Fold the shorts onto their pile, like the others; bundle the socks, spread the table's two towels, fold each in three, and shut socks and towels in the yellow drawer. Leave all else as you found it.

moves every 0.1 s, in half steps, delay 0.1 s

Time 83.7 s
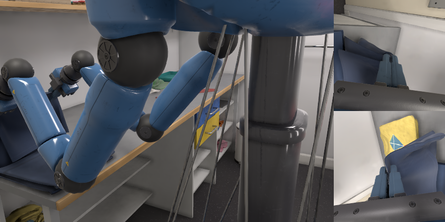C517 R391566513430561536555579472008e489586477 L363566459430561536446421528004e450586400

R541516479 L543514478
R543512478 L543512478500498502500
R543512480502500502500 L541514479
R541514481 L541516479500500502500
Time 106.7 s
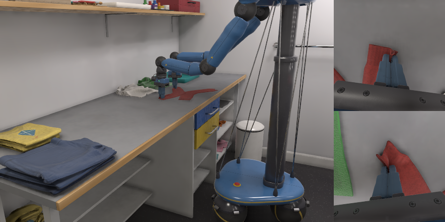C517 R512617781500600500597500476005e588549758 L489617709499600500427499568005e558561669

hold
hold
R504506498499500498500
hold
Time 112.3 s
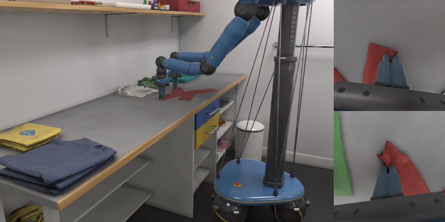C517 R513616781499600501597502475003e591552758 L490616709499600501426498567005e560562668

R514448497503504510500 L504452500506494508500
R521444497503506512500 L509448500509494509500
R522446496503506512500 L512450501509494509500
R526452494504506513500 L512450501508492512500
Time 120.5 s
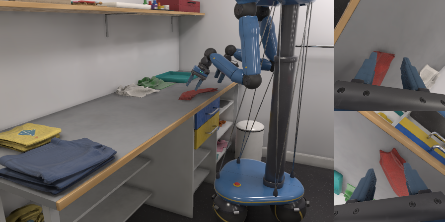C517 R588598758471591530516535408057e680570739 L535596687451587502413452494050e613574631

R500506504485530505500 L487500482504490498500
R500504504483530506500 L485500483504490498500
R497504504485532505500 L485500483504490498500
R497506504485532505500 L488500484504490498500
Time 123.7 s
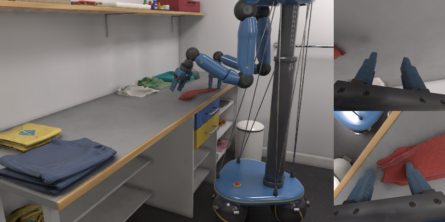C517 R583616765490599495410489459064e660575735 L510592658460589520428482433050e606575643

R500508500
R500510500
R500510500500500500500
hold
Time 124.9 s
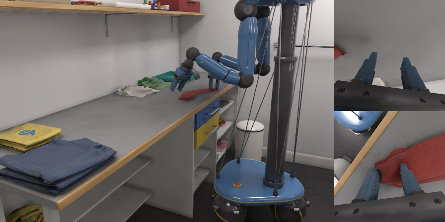C517 R581617764489599495409488459037e659575736 L511592658459589520428482433050e606575643

R491502495496498506490
R491504495496500506490
R489502496497500508493
R489502496495500509500 L500500500
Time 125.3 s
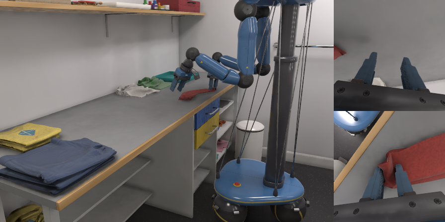C517 R579616763485599493410484459021e660575735 L511592657459589520428482433050e606575643

R492502497495500512492
R492502497495500513500
R491500495495500512495
R489502496495500509500
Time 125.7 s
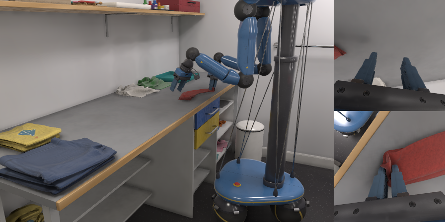C517 R578616762477597490412475460008e662574734 L511592657459589520428482433050e606575643

R492500497
R495500498500500500495
R497500499500500500500
R500500500
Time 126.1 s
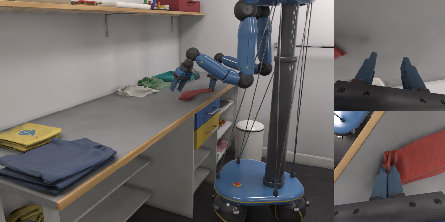C517 R576616762475596489413473460006e661574734 L510592657460589520428482433050e606575643

hold
hold
R497492499503500501500
R495480498505498502500
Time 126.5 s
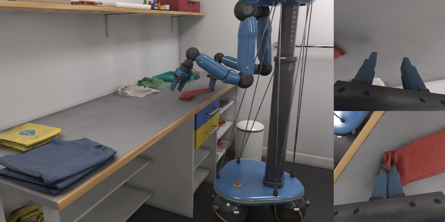C517 R576616762475596489413472460006e662574734 L511592657459589520428482433050e606575643

R489468496509496505500
R484460494512496507500
R482458491512496507500
R480458490512494507500
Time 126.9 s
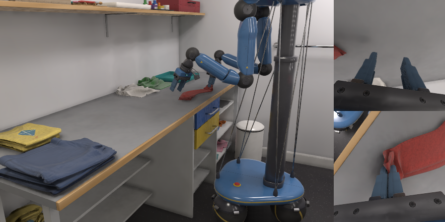C517 R573609761471596496415472456006e662574735 L510592658460589520428482433050e606575643

R478458491512494507500
R477460489512492507500
R476460487514492506500
R474462488515492508500
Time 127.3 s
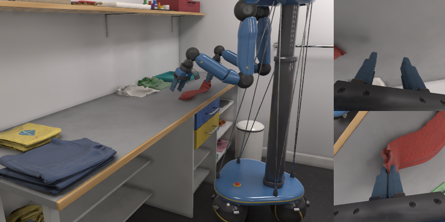C517 R569600758466594503418473449006e659575737 L510592658460589520428482433050e606575643

R473464486513492509500
R472464485512492507500
R471466485512492507500
R471468485512492507500
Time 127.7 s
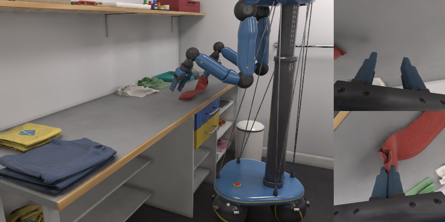C517 R563592755461591511423474442006e655575739 L511592658459589520428482433050e606575643

R475474485512492505500
R483482488509494505500
R491492495
R497498499
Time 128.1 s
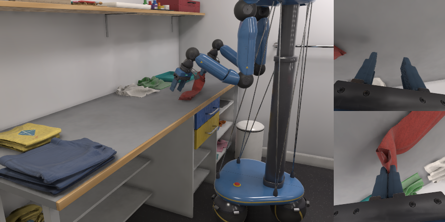C517 R558587753456589516427476436006e652575740 L510592657460589520428483433050e606575643

hold
hold
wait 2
R493494495502496499500
R480488487504492500500
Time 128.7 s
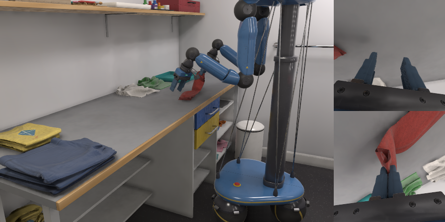C517 R557586752456589516428476435006e651575740 L511592658460589520428482433050e606575643

R468482480507488501500
R459480471509482500500
R457482467510480502500
R458486465510480502500
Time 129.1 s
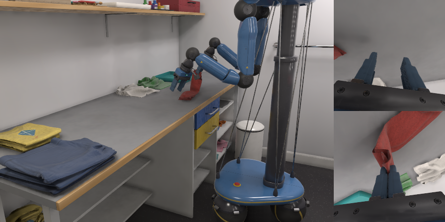C517 R549583747454587517436480426006e643575740 L510592658460589520428482433050e606575643

R461490461512478501500
R464494458511478499500
R469500455509478496500
R474508452506480490500
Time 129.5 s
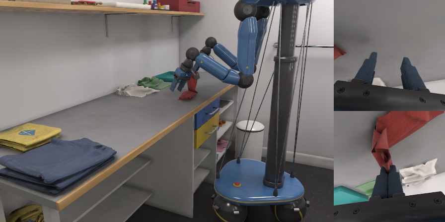C517 R541582738453587516449487415006e635574738 L511592658459589520428482433050e606575643

R477518453505482488500
R478526455505482488500
R482530458503484488500
R482532460503484488500
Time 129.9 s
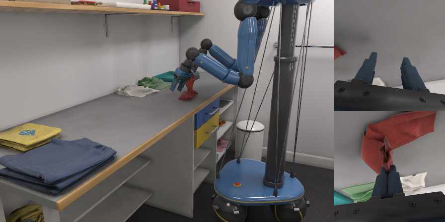C517 R536587728459590513459495409006e628573735 L510592657460589520428482433050e606575643

R482534460505484487500
R482534460505486487500
R483534461504490485500
R486538462506492484500
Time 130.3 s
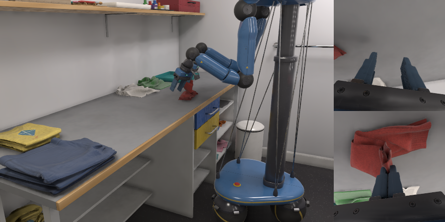C517 R532595719468594513468502405006e621571732 L510592658460589520428482433050e606575643

R489540463506494484500
R490540465506494484500
R491540469505494482500
R492542470504494485500
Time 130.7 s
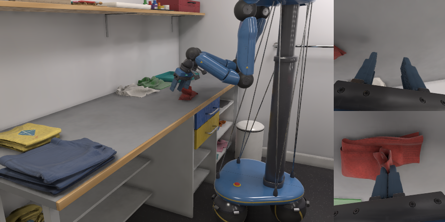C517 R529604711480597516473510404006e614567727 L510592657460589520428482433050e606575643

R495534476503496488500
R498524483503498492500
R500512491502498495500
hold
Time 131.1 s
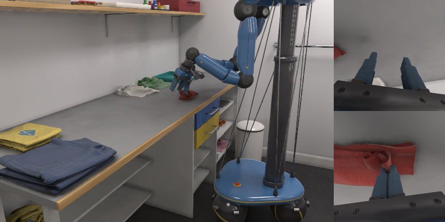C517 R528610707487598518476514404006e610565725 L510592657460589520428482433050e606575643

hold
hold
hold
R505500497494500501500
R512502497489500501510
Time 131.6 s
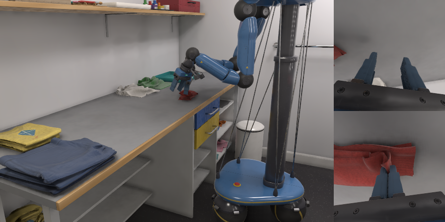C517 R529610707487598517476513404006e611565725 L510592658460589520428482433050e606575643

R513502498487500502505
R507502501487500500518
R504504503488500499500
R500504504491500500526
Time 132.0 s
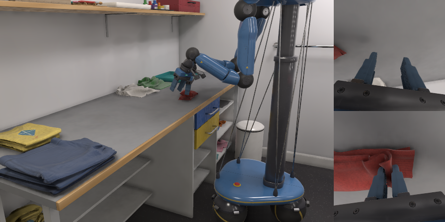C517 R531610707486599507476504403011e613567728 L511592658459589520428482433050e606575643

R500502504492500502500
R500500500492500502519
R498500487494500501500
R495502471496500500500
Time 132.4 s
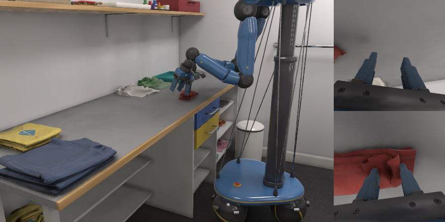C517 R531611707485599501476498403042e614568729 L510592658460589520428482433050e606575643

R491500458
R488498452
R487496451
R488490452
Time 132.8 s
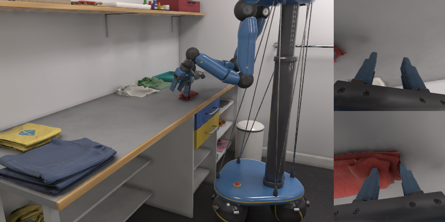C517 R528611698486599500476497403042e610565725 L510592657460589520428482433050e606575643

R493476468501504506500
R500464487503506512500
R505456502505508515500
R505452511503510516503
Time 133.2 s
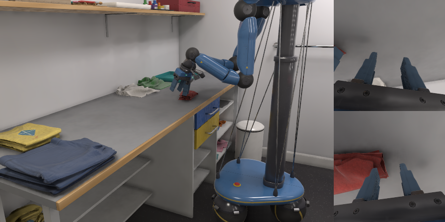C517 R527605692480598503473497404042e611565723 L510592657460589520428483433050e606575643

R507458519503512514500
R510468526504514513500
R516480537502516508500
R519488544499516503504
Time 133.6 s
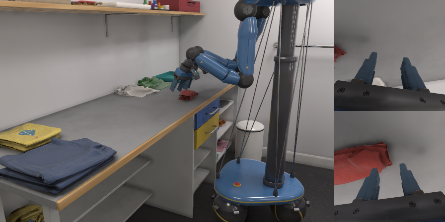C517 R529597697470595507464496407045e616568725 L510592657460589520428483433050e606575643

R520492550500516500500
R520496550500514500500
R520498550500512500500
R517496549498512501500
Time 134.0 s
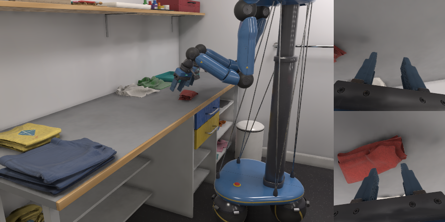C517 R534595708470595510454495412046e621570729 L510592658460589520428483433050e606575643

R517496549498512501500
R517498549500510500503
R517498549500508500500
R517498549500508500500
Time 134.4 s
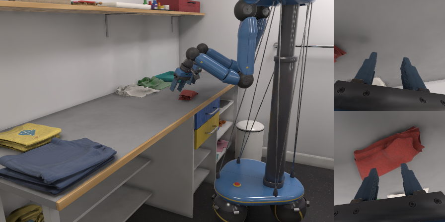C517 R538595719471595511447494416046e625572733 L510592658460589520428483433050e606575643

R517500549500510500500
R516500550500510500500
R516500550500508500500
R516498550500506500500
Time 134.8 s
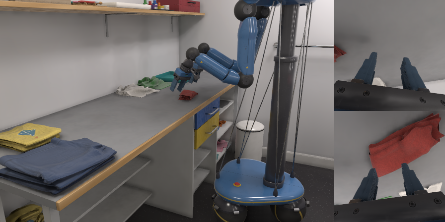C517 R541595730471595513441493420049e630573736 L510592658460589520428483433050e606575643

R516500550500508500500
R515500548500508500500
R512500539500506500500
R510498529
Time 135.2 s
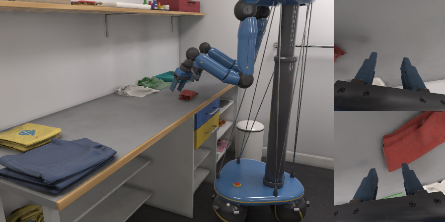C517 R545595741472595514437493423049e633574739 L510592658460589520428483433050e606575643

R505498515
hold
hold
R492506497497500499500
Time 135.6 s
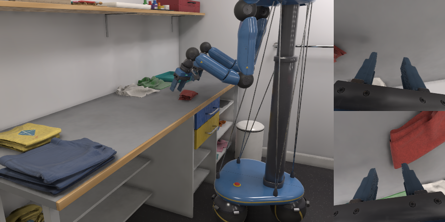C517 R546594743472595514436493423049e634574739 L510592658460589520428482433050e606575643

R487514495492500497500
R480522496484500494500
R477528494479500494500
R478534491479500493500
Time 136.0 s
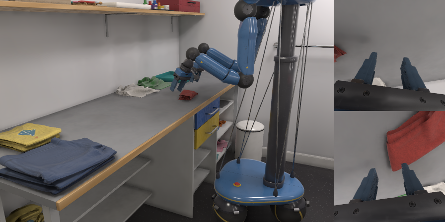C517 R542598742475597506436488424049e630573740 L511592657459589520428482433050e606575643

R480536492479498493500
R486536494477498494500
R490536494476500492500
R495540494481500494500
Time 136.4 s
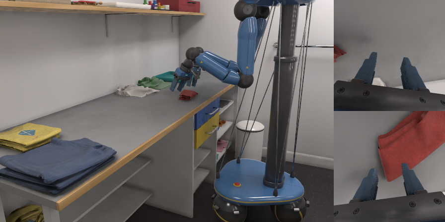C517 R539606741480597489436479427049e626572742 L510592657460589520428482433050e606575643

R498540496489498496500
R501532497495498498500
R502522499
R500512500
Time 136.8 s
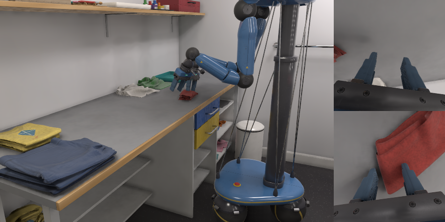C517 R538614740483597481435475428049e626572742 L510592658460589520428482433050e606575643

hold
hold
R500504500505500496500
R500508500508500494494
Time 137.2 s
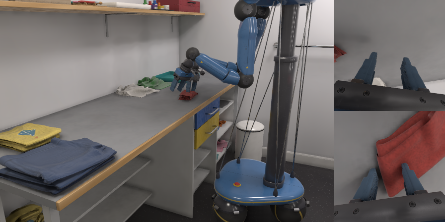C517 R538615740484597482435476428049e625572742 L511592658459589520428482433050e606575643

R497508499504500498500
R496506495496500502487
R495506494494500505500
R492504493492500506493
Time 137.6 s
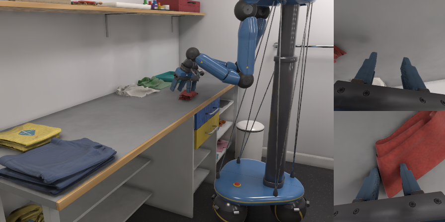C517 R538616740485597483435478427036e625572742 L511592658459589520428482433050e606575643

R491504491491500509500
R492504493489500510490
R491504491487500511490
R492502493486500513493
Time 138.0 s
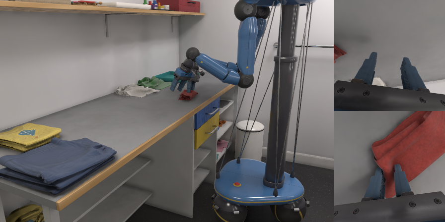C517 R536616738479595477436469429021e627573743 L511592657459589520428482433050e606575643

R494504492483500515500
R496502495483500515500
R496504495489500510493
hold
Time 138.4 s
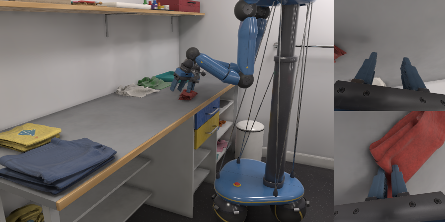C517 R536616737470589466440455434009e631574743 L511592658459589520428482433050e606575643

hold
hold
hold
hold
hold
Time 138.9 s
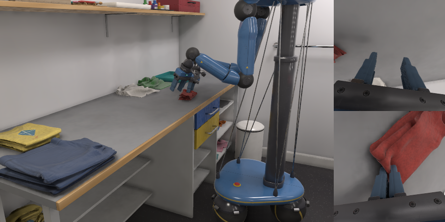C517 R535616737469589466441454434008e631574743 L511592657459589520428482433050e606575643

R499502498500500500500
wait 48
R499494498501498502500
R500484496503496501500
R499474494505496502500
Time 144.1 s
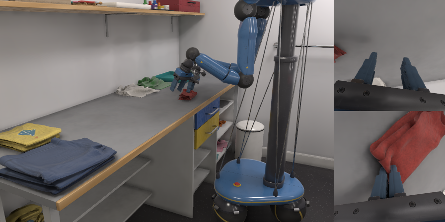C517 R535615737469589466442454433008e631574743 L511592658460589520428482433050e606575643

R497466490506496504500
R497464488508492503500
R495466485510490502500
R495474485516490501500
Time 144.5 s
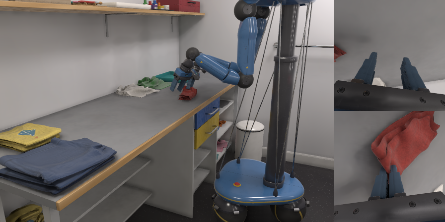C517 R534607734469590470446457427008e630573742 L511592657459589520428482433050e606575643

R496480482520488499500
R495480480521486498500
R493480477521486498500
R492484475521486498500
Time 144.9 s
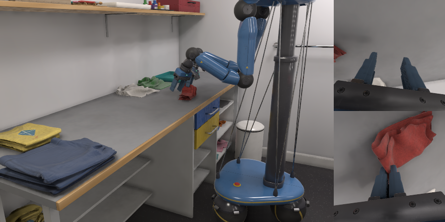C517 R533602730472594482454470416008e625572740 L510592658460589520428482433050e606575643

R492486475521486498500
R491486473521486498500
R491490473521486498500
R490492474521486498500
